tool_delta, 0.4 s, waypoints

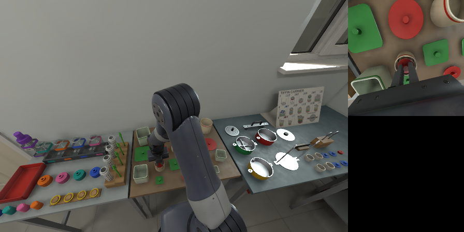R -86 710 370, 0 100 -1, 97 0 24, 15. Base. Camera 769, 0 67 74, 100 0 0

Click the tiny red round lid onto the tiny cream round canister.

R500500511500500500495 B500500500
